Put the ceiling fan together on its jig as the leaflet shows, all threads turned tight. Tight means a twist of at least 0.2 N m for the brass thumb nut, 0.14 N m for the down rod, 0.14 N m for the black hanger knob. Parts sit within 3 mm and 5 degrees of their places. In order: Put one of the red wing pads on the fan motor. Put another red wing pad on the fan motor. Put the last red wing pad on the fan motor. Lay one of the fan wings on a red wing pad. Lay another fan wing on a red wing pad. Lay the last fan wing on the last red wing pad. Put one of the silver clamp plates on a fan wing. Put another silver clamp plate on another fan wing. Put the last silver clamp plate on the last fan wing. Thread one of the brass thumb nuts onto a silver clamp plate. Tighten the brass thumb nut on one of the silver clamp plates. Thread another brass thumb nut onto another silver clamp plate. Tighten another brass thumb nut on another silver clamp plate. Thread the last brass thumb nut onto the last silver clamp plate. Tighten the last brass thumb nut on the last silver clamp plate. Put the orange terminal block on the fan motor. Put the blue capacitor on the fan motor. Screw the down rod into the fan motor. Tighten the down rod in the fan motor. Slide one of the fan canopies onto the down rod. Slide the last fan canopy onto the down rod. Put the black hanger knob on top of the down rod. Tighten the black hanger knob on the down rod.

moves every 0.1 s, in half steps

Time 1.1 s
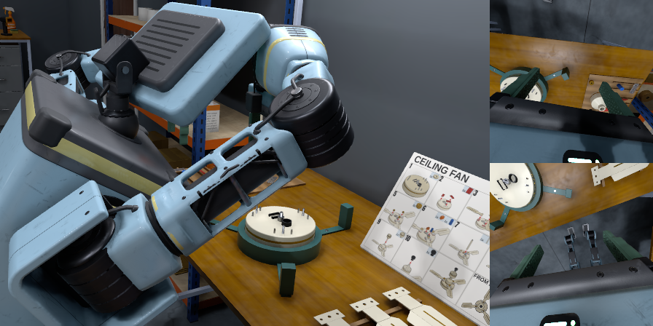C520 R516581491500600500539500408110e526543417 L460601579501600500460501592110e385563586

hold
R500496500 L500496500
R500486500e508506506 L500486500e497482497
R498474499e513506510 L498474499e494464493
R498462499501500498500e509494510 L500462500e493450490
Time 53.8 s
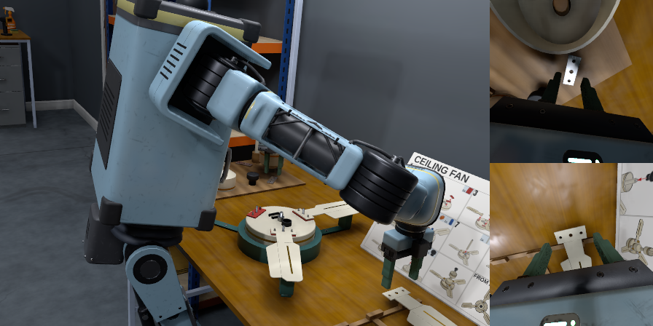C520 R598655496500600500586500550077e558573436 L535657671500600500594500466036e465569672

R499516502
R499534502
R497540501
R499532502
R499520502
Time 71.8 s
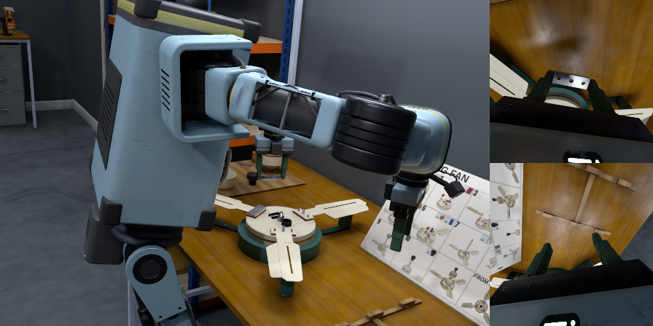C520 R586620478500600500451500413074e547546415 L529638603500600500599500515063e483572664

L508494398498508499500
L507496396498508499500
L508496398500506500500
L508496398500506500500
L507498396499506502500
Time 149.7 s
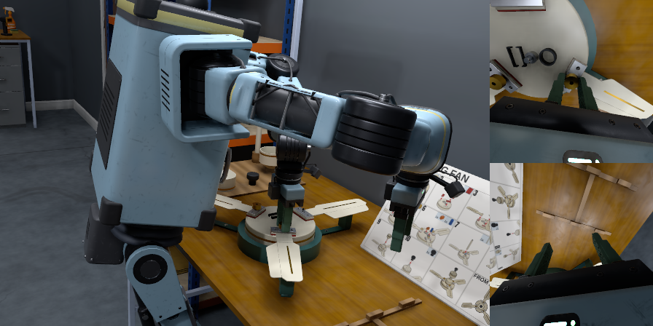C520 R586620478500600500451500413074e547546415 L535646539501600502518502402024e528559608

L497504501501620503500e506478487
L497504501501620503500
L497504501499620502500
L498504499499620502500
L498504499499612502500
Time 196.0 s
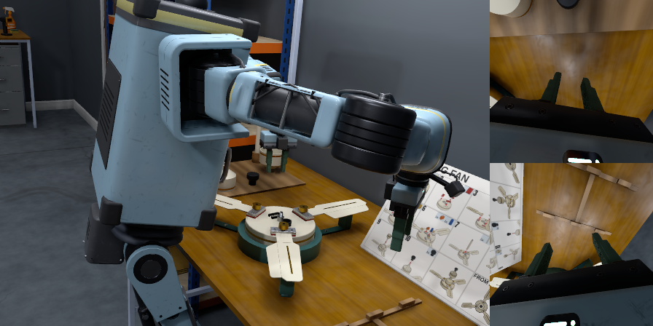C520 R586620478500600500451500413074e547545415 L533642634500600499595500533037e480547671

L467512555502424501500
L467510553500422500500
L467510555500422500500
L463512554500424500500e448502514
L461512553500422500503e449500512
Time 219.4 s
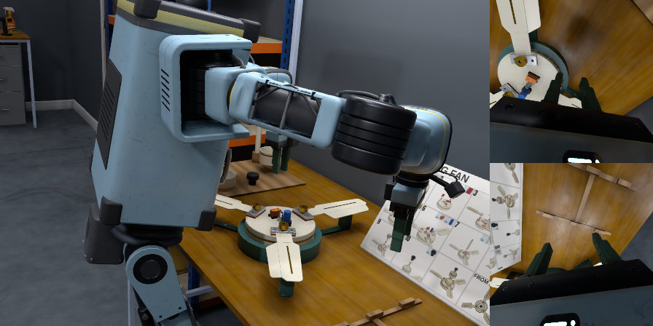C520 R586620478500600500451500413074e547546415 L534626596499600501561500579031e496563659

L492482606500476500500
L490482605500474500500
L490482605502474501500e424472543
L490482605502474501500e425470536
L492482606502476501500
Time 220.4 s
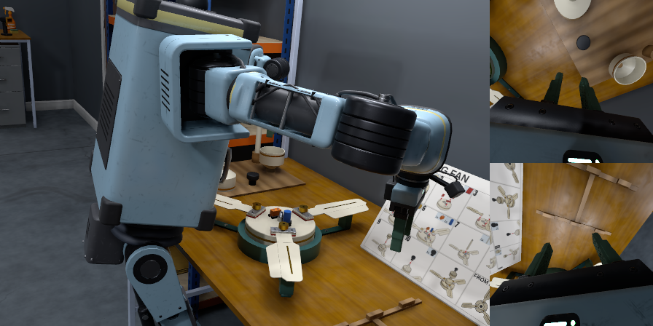C520 R586620478500600500451500413074e547546415 L528616654500600500516500599031e457552677

L492482606500476500500
L490482605502476501500
L492480606502474501500e477484503
L492482606502474501503
L492482606501474498500
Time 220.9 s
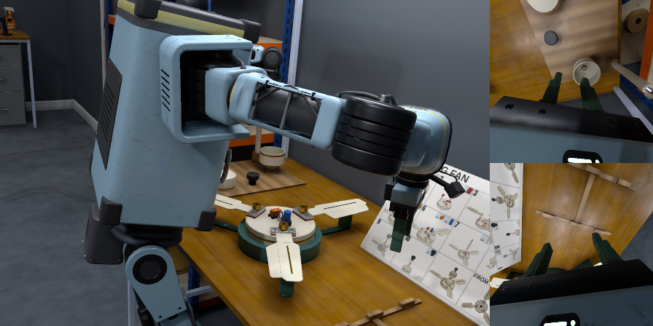C520 R586620478500600500451500413074e547546415 L525611683499600500493500600034e449549678

L491482608501474498500
L489484607502474501500
L492486606502474501500
L493488604500474500500
L493494593500476500500
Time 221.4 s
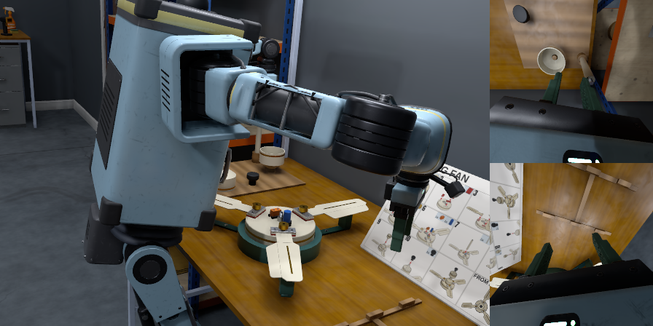C520 R586620478500600500451500413074e547546415 L522607712500600499468501595034e453549678

L495504575502480501500
L498508548502488501500e527496494
hold
L501500503
L498504499502500501500
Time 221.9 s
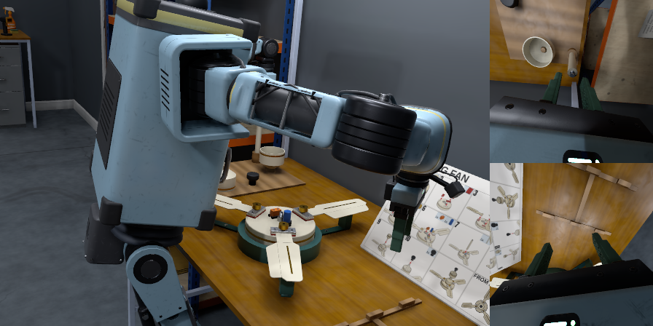C520 R586620477500600500451500413074e547545415 L521608720500600500461500592034e459549677

hold
L500500500
L500510500
L497526501501498498500
L497536503
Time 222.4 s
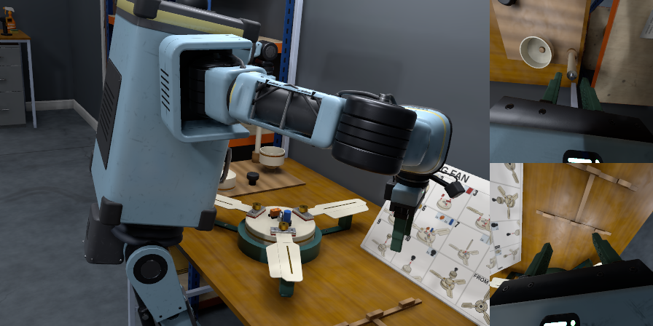C520 R586620477500600500451500413074e547546415 L521611721500600500460500592034e458550677

L497536501
L500534500
L500532500
L500534500
L501534498
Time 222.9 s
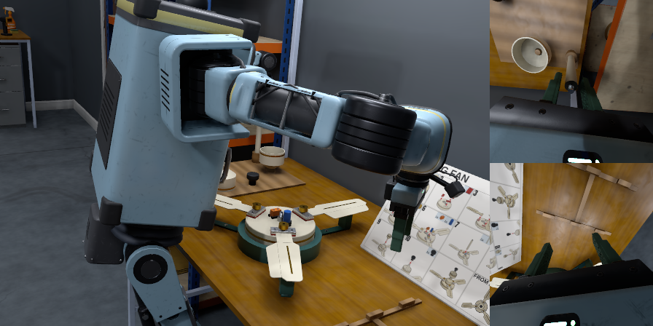C520 R586620478500600500451500413074e547545415 L521621721500600501460500592034e459553677

L500534500
L500532500
L500524500
L501510498
hold
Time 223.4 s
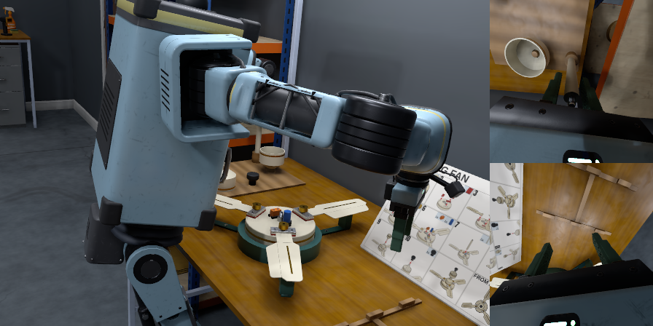C520 R586620478500600500451500413074e547546415 L521627721500600501460500592034e460556676

hold
L499500502500500500474
hold
hold
hold
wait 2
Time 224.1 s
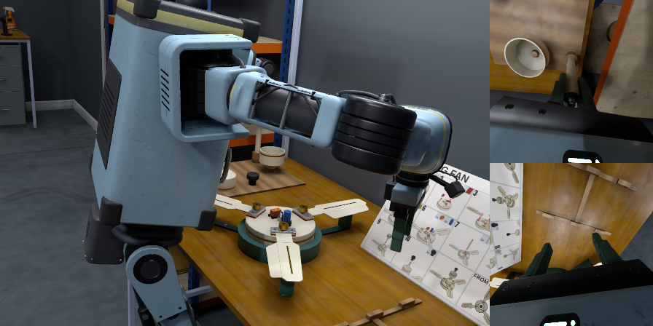C520 R586620478500600500451500413074e547546415 L521627721500600501460500592020e460556676

L500474500
L500446500
L499424497500498500500
L500418491500496500500
L502422466500492500500
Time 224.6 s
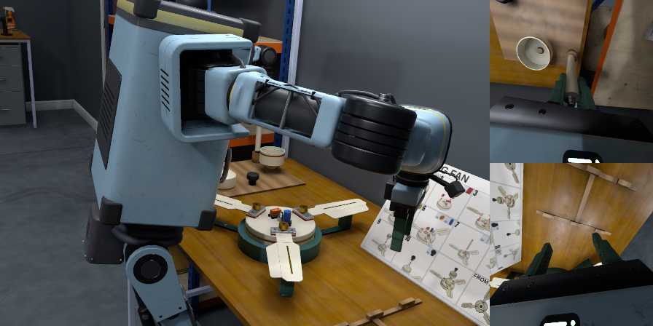C520 R586620478500600500451500413074e547545415 L521612720500600501459500591020e457551677

L507432435500488500500e467472505
L506450413500486500500e467478505
L506470402500484500500e466488502
L507484396497484501500
L507488396497486501500
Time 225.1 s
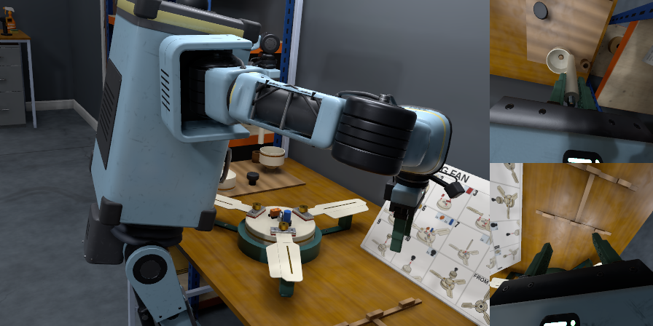C520 R586620477500600500451500413074e547546415 L523601697500600501447499585020e448546678

L510492395498486499500
L508498394498486499500
L508500394500486500500
L508502394499486502500
L508504394497486501500e527498499
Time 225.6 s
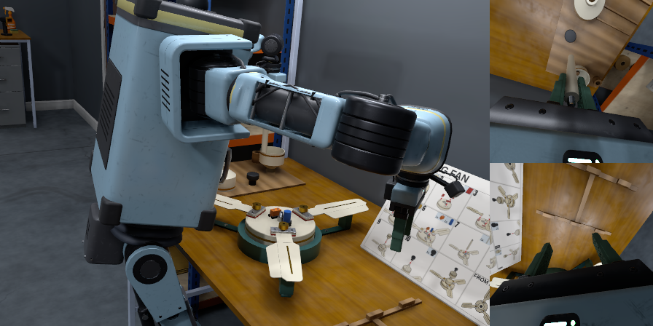C520 R586620478500600500451500413074e547546415 L525600669500600501436499577020e449547678

L507504396498486499500e529496498
L507502396498486499500
L507502396498486499500
L510504395500486500500
L509502397500486500500
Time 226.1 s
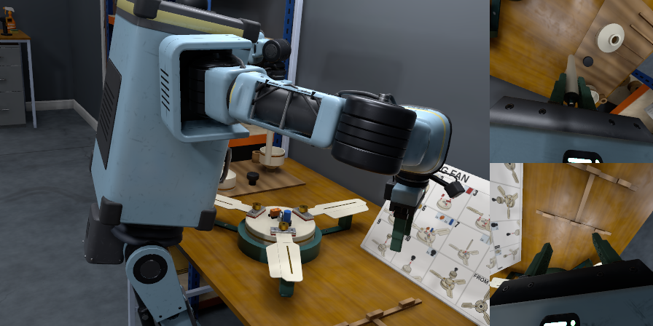C520 R586620478500600500451500413074e547546415 L528601640500600501427500568020e460548677

L508502398498486499500e566502485
L507502396498486499500e573500480
L507502396499486502500e579504474
L508502398499486502500e583504467
L509504397498486499500
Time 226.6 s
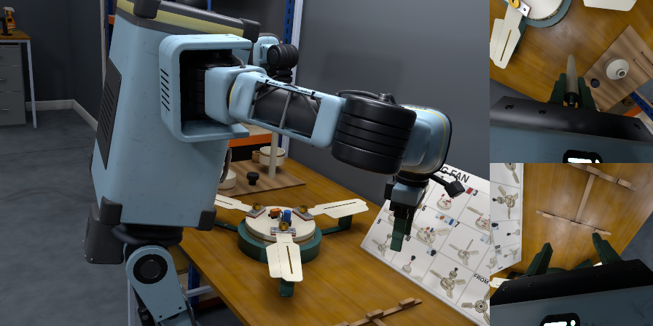C520 R586620478500600500451500413074e547546415 L530602612499600501419499558020e481549670

L509502397498486499500
L509500397498486499500
L509502397500488500500
L509502397500488500500
L507502396498486499500e577500425
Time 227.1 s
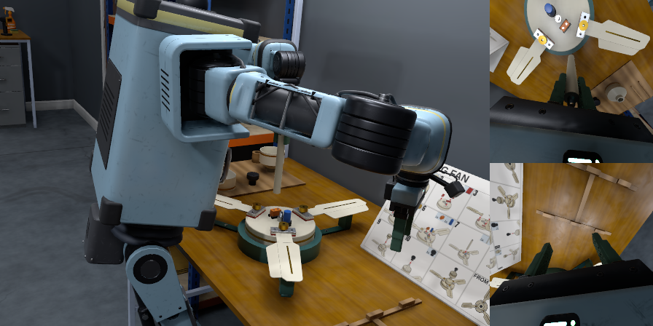C520 R586620478500600500451500413074e547546415 L533603583500600501412499548020e504551654

L508502398498486499500
L506502402500486500500
L505500419500490500500
L505500441498492499500
L503500469
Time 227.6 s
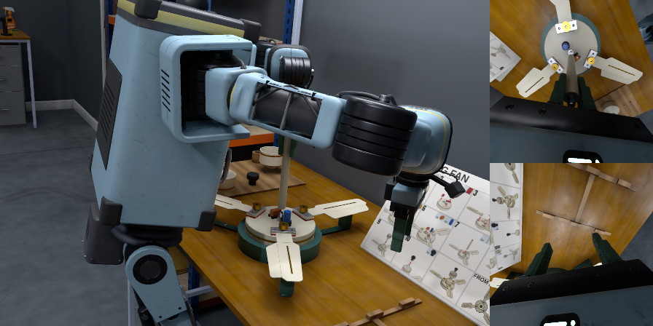C520 R586620477500600500451500413074e547546415 L535603560500600501407500537020e519552635

hold
hold
hold
L497502497502500501500
L497504492504500502500
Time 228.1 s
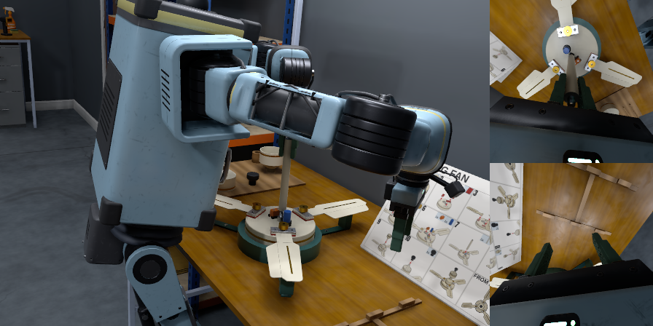C520 R586620478500600500451500413074e547546415 L535604558500600500407500537020e520552633

L498506495
L500510500
L500514500
L500514500
L500510500
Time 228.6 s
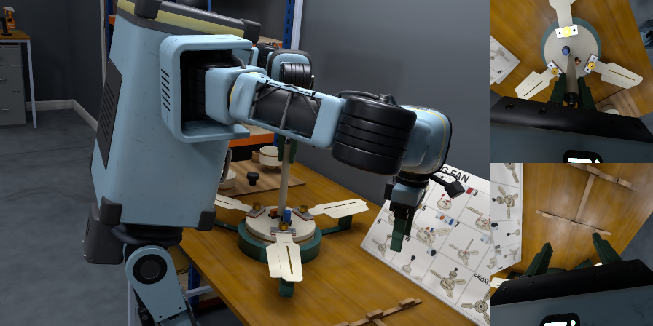C520 R586620478500600500451500413074e547546415 L535607558500600502407499537020e521554632

hold
hold
hold
L499502497499548502500
L499504497499596502500
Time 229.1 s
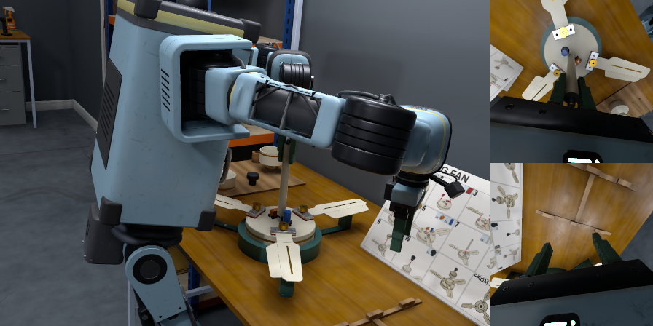C520 R586620478500600500451500413074e547546415 L535607558500600502418499558020e521554632

L499504497501616503500e501488498
L499504497501618503500
L499504497501618503500
L499504497501616503500
L499504497501614503500
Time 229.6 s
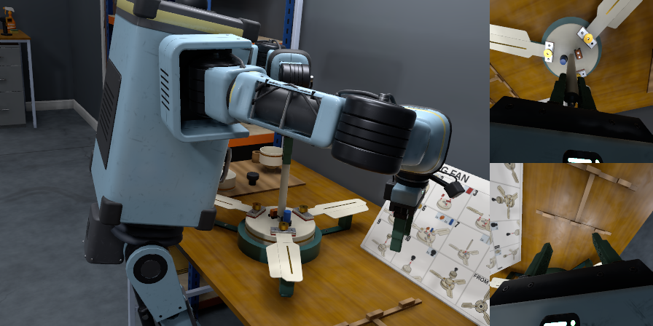C520 R586620478500600500451500413074e547546415 L535607558501600501513499599020e520551633

L499504497501614503500e503490497
L499504497501616503500
L499504497503616503500
L499504497503616503500
L499504497503614503500
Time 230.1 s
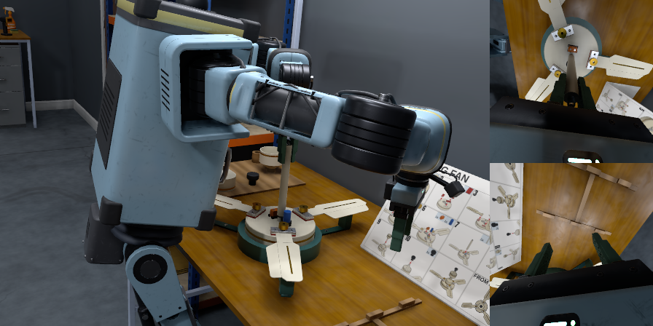C520 R586620478500600500451500413074e547546415 L535607558500600501593499537020e521550633

L499504497501614503500
L499504497501616503500e504490495
L499504497501614503500
L499504497501614503500
L497504497501614503500
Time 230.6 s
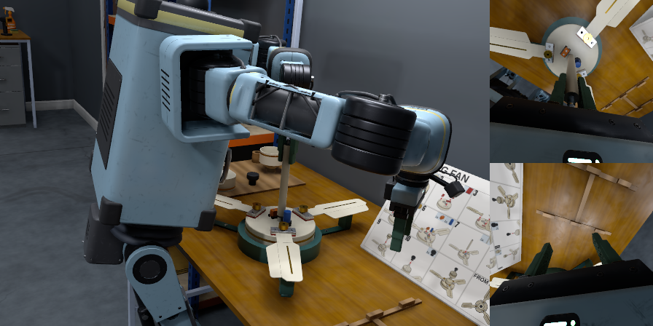C520 R586620478500600500451500413074e547546415 L535607558500600501578500437020e521548633

L497504497501616503500
L497504497501616503500e502492495
L497504497501614503500
L497504497501614503500
L496504498501614503500
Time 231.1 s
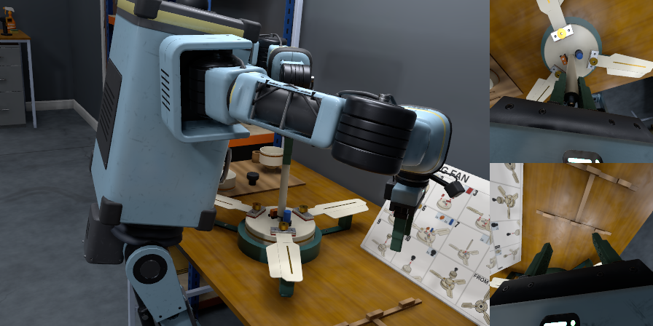C520 R586620478500600500451500413074e547546415 L535607558500600501483501402020e521547632

L496504498501616503500
L496504498501614503500e502492495
L498504499501610503500
L498504499501574503500
hold
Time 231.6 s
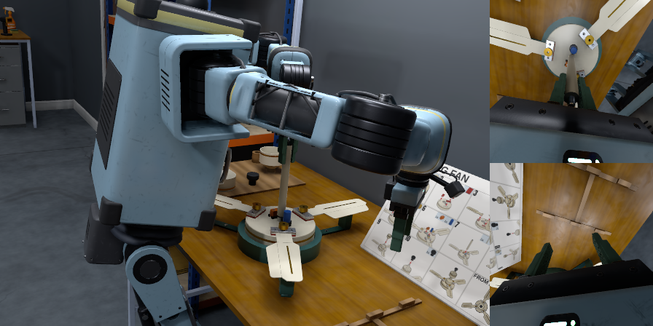C520 R586620478500600500451500413074e547546415 L535607558500600501415501448020e521546632

hold
L498504499502502501500
hold
L498504499502496501510
L498504499502458501509
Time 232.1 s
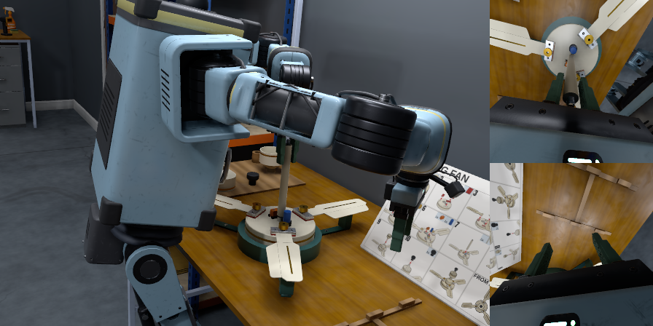C520 R586620478500600500451500413074e547546415 L535607557500600501417501444030e521546632

L498502499502414501500
L500500500502390501500
L500500500501388498500e501498498
L500500500501386498500
L500500500501386498500
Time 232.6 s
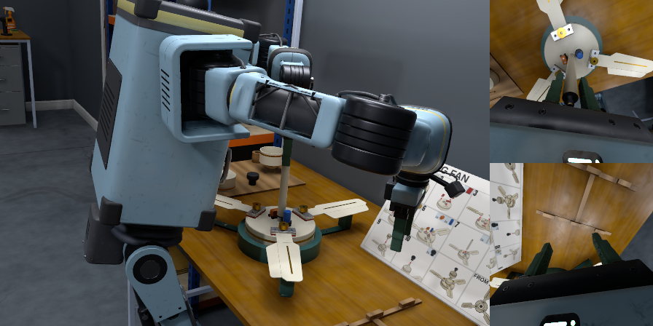C520 R586620478500600500451500413074e547546415 L535607557500600502504502400029e521547632

L500500500500386500500
L500500500500386500500e500500500
L500500500503386499500
L500500500503388499500
L500500500500388500500
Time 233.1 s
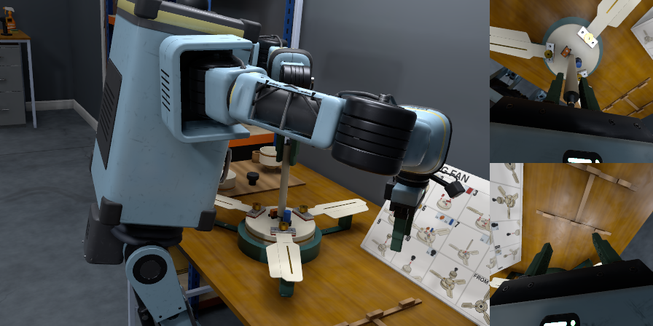C520 R586620477500600500451500413074e547546415 L535607557499600502589501455029e521548632

L500500500501386498500
L500500500501386498500e500502500
L500500500501388498500
L500500500500388500500
L500500500500386500500
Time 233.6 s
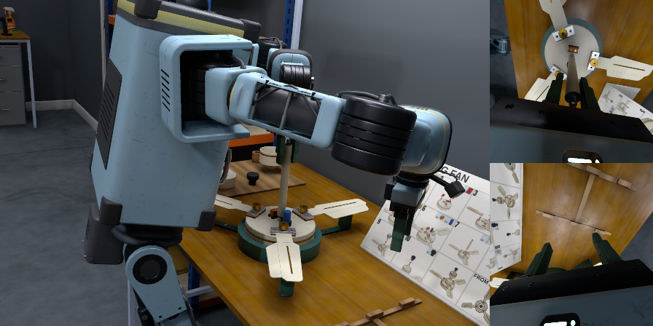C520 R586620477500600500451500413074e547546415 L535607557499600502583500556029e521550632

L500500500501386498500e500502500
L500500500501386498500
L500500500501388498500
L500500500500386500500
L500500500500386500500e498504499
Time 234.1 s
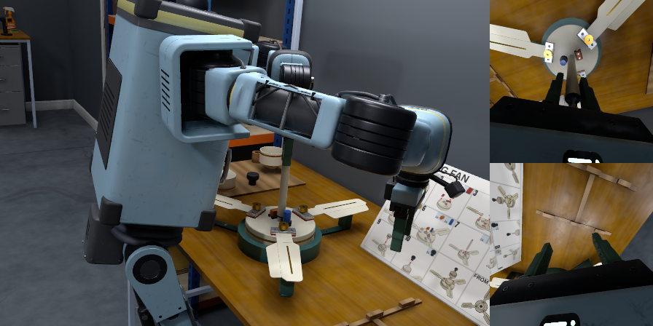C520 R586620478500600500451500413074e547546415 L534607557499600502490498600029e521552632

L502500501501388498500
L500500500501388498500
L498500499500386500500
L500498500500388500479e500504500
L502500501500454500500
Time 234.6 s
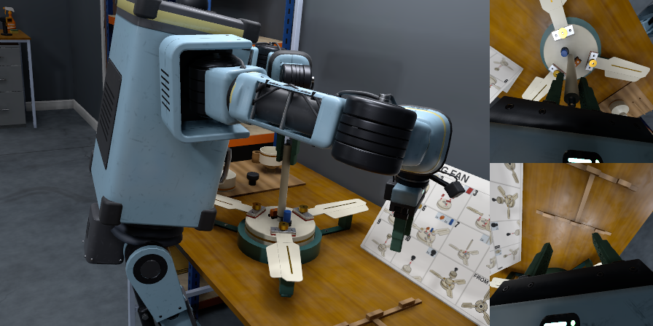C520 R586620478500600500451500413074e547546415 L535607557499600502411499546022e521553632

L500502500500546500500
L500502500500598500500
L500502500501614503500
L500502500501614503500
L501502498501616503500e503488499
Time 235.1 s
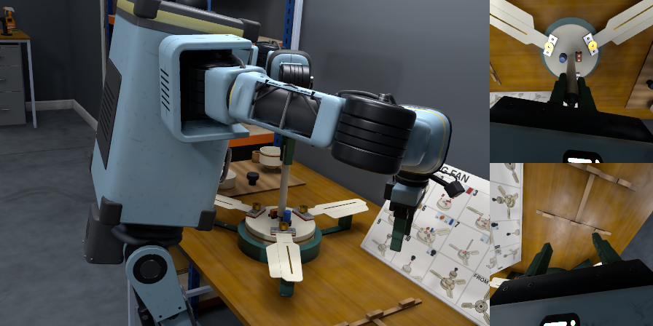C520 R586620478500600500451500413074e547546415 L534607558500600501482499598020e520552632

L501502498501614503500
L501502498501614503500
L501502498501616503500
L502502496501614503500
L502502496501614503500
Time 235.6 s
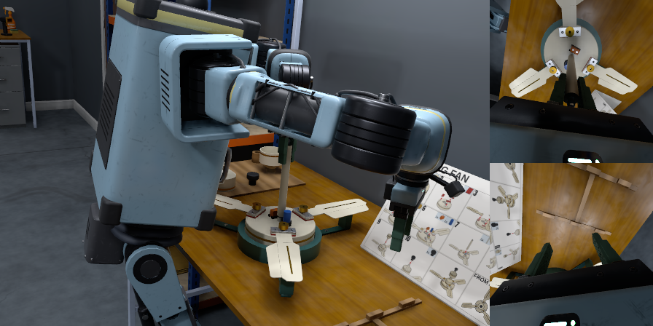C520 R586620478500600500451500413074e547546415 L535607558500600501578499563020e520550633

L500502496501614503500e505488494
L500502496501614503500
L500502496501614503500
L500502496501616503500
L498502495501616503500
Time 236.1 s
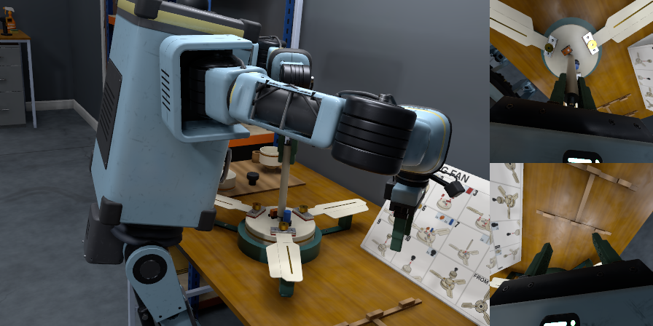C520 R586620478500600500451500413074e547546415 L535607558500600501593500462020e521549633

L498502495501614503500
L497502497501614503500e503490493
L497502497501616503500
L497502497501614503500
L495502496501614503500
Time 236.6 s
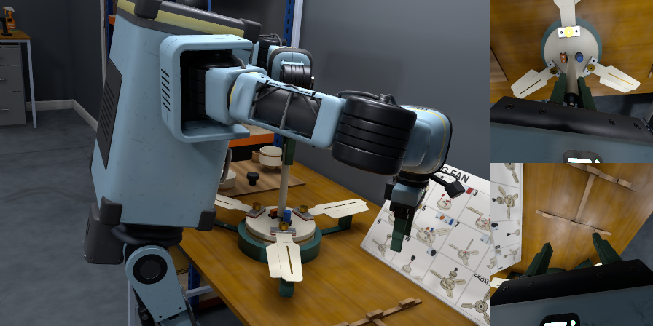C520 R586620478500600500451500413074e547546415 L535607558500600501512501401020e521547633

L495502498501614503500
L496502498501614503500e502492495
L496502498501614503500
L496502498501616503500
L496502498501588503500
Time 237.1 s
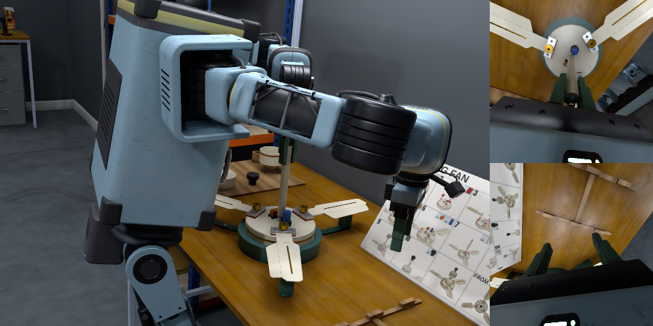C520 R586620478500600500451500413074e547546415 L535607557500600501420501440020e521546632

L496502500501542503500
L497502501501512503500
hold
hold
L497502501502452501510
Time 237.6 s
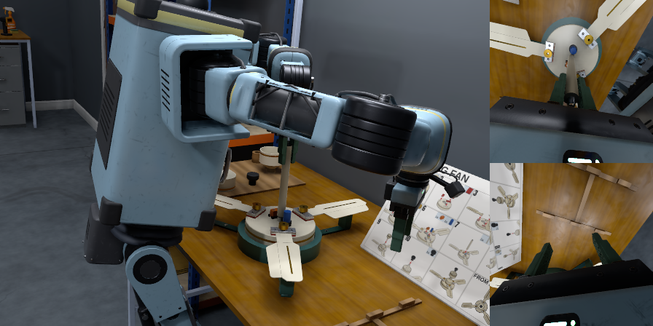C520 R586620478500600500451500413074e547546415 L535607557500600501416501446020e521546632

L497502501502404501509e502498496
L497502501502388501500
L500498500502386501500
L501500498502386501500
L501500498501388498500
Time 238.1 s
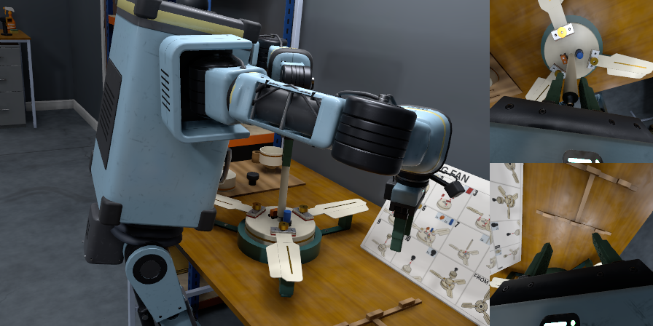C520 R586620478500600500451500413074e547546415 L535608557499600502506502400029e521547632

L500500500501388498500e500498500
L499500502501386498500
L500500500501386498500
L500500500500388500500
L500500500500388500500
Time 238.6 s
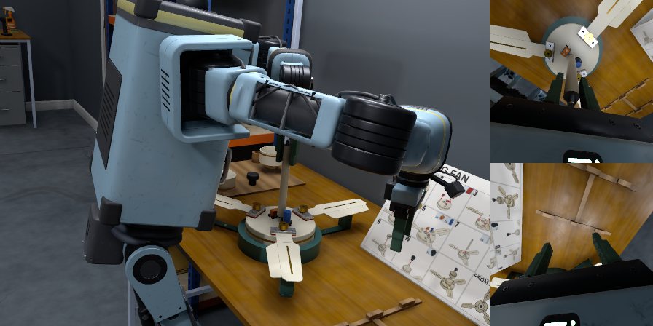C520 R586620478500600500451500413074e547546415 L535607557500600501590501457029e521548632

L500500500502386501500e501500498
L500500500502386501500
L500500500501388498500
L500500500501388498500
L500500500501388498500
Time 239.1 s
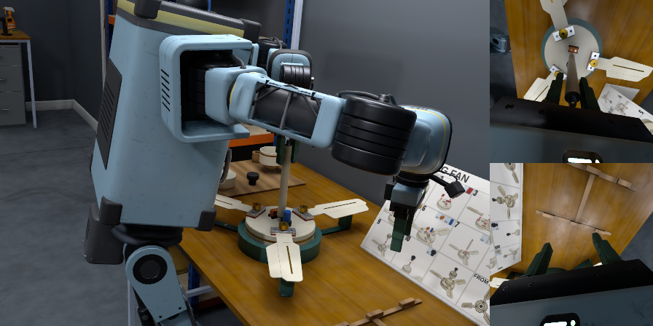C520 R586620478500600500451500413074e547546415 L535607557500600502582499558029e521550632

L500500500501386498500e500502500
L500500500500386500500
L500500500500386500500
L500500500501388498500
L500500500501386498500e500502500
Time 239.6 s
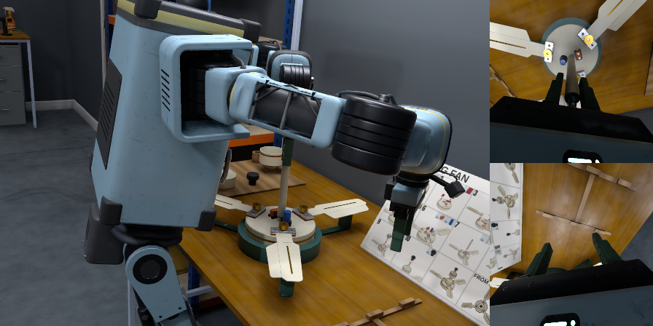C520 R586620478500600500451500413074e547546415 L535607557500600502489498599029e521552632

L500500500500386500500
L500500500500386500500
L500500500501388498500
L500500500501394498479
L500500500500464500500
